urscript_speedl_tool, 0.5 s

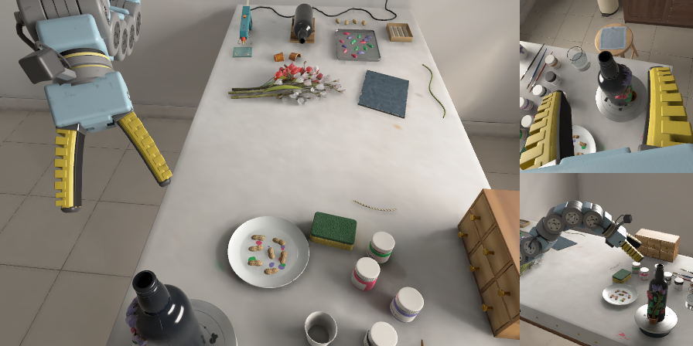R -168 309 256, 27 65 -71, -93 0 -36, 81. Base. Camera 679, -1 73 68, 100 2 0

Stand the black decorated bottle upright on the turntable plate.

speedl(in_tool([-0.002, 0.001, -0.002, 0.00, 0.00, 0.00]), a=5)
rq_move(32)
set_base([0.000, 0.000, 0.000])
